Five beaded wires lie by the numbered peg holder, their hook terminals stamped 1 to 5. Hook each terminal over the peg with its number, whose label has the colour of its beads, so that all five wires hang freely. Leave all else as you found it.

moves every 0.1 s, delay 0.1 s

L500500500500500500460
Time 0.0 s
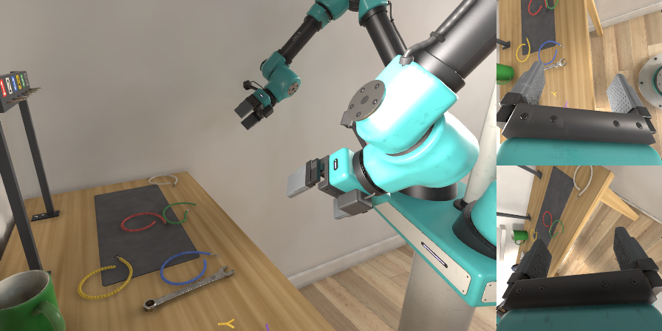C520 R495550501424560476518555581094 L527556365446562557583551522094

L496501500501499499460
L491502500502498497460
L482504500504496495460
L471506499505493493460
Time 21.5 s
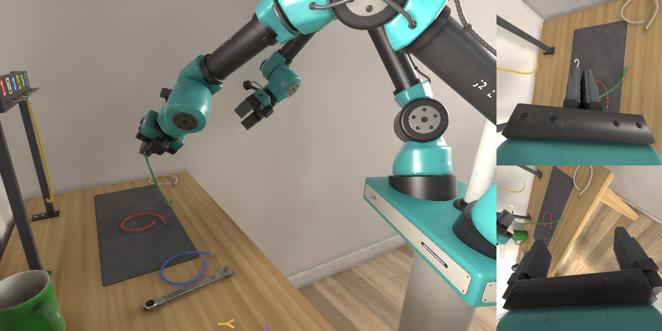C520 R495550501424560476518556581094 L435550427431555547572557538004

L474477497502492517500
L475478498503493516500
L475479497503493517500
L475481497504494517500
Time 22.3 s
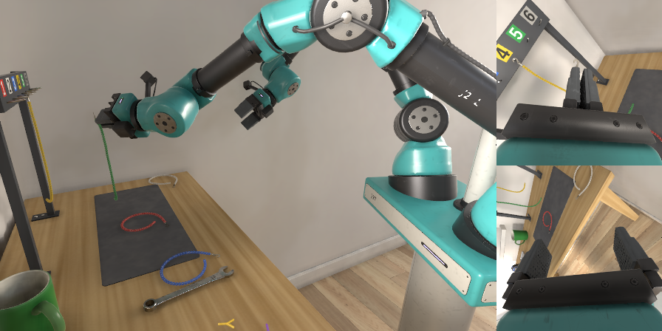C520 R495550501424560476518555581094 L413531424406508534527578557004

L479486495506497517500
L481488495507498517500
L483489495507498517500
L485490494506499517500
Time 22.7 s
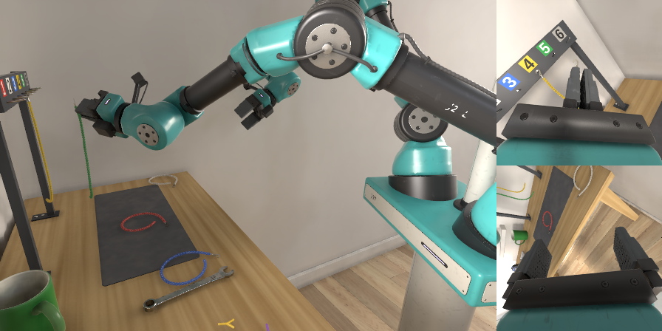C520 R495550501424560476518555581094 L404525421407481530505576565004

L488492495505499515500
L490494495505499513500
L492494496504499512500
L492495496503499510500
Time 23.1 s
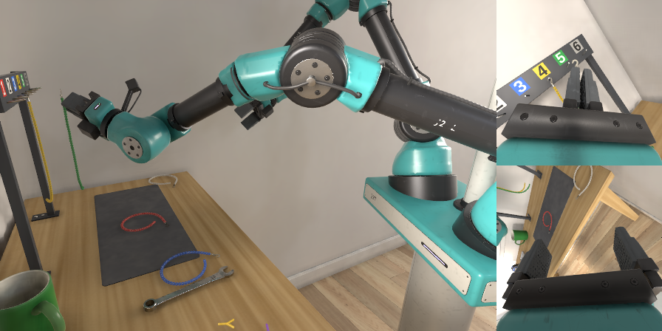C520 R495550501424560476518555581094 L399520419413459526488570571004

L493496497502499507500
L495497497501499504500
L497499498501499503500
hold
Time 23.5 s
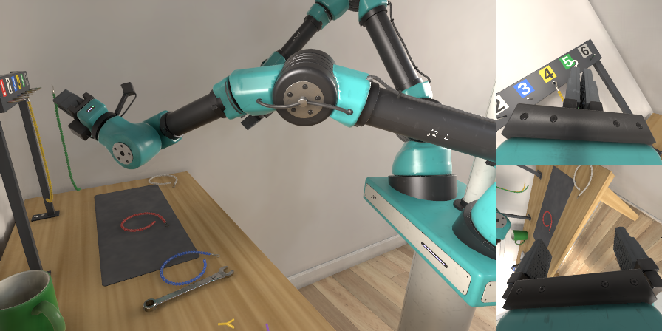C520 R495550501424560476518555581094 L397519418417450524481567572004

L499500499
hold
L500500500
hold
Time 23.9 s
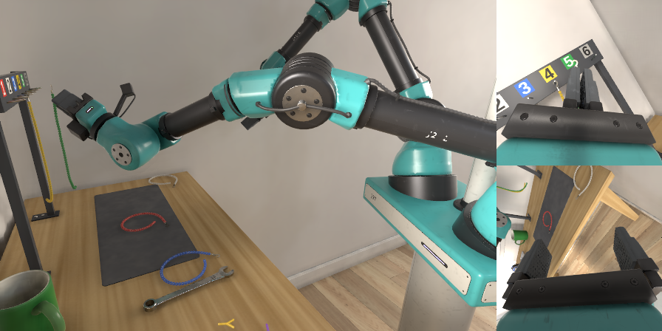C520 R495550501424560476518556581094 L396519418417449524480566572004

hold
hold
hold
hold
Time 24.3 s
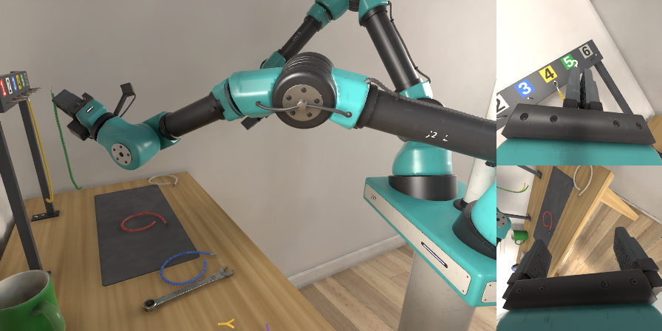C520 R495550501424560476518556581094 L396519418417449524480566572004

hold
hold
hold
hold
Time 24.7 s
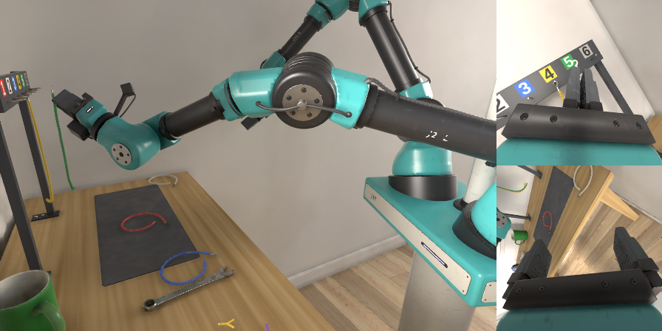C520 R495550501424560476518556581094 L396519418417449524480566572004

hold
hold
hold
hold
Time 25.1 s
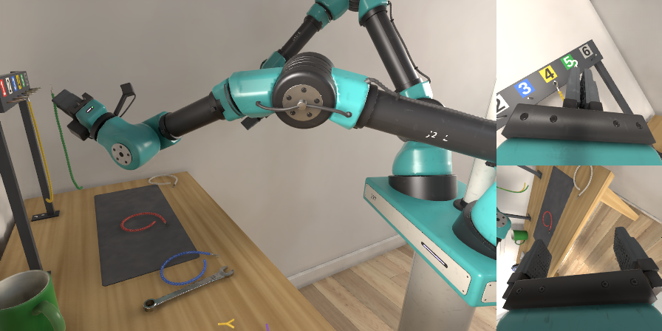C520 R495550501424560476518556581094 L396519418417449524480566572004

hold
hold
hold
hold
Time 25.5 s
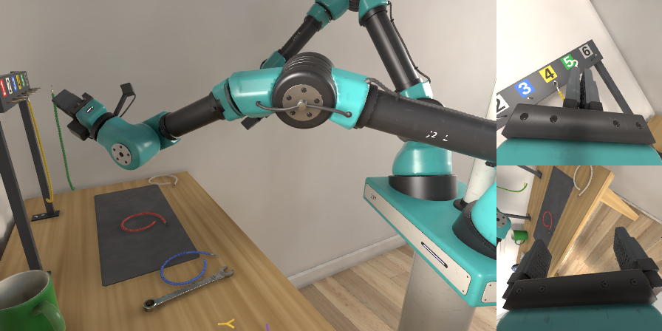C520 R495550501424560476518556581094 L396519418417449524480566572004

hold
hold
hold
hold
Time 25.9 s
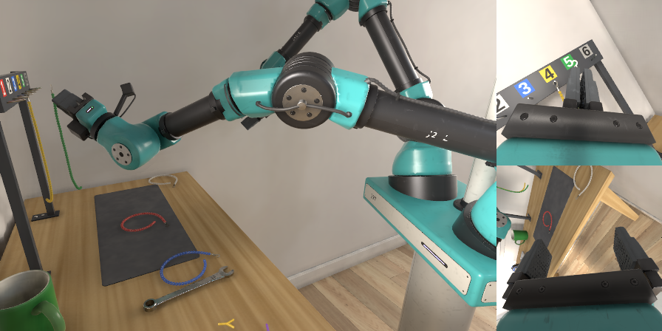C520 R495550501424560476518556581094 L396519418417449524480566572004

hold
hold
hold
hold
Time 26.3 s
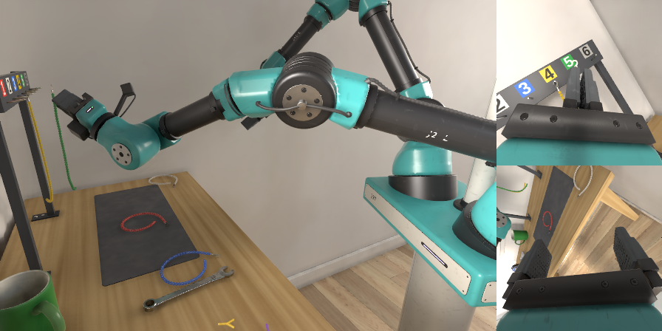C520 R495550501424560476518556581094 L396519418417449524480566572004

hold
hold
hold
hold
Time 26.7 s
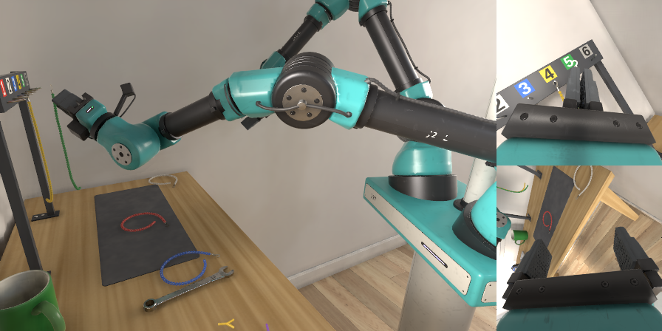C520 R495550501424560476518556581094 L396519418417449524480566572004

hold
hold
hold
hold
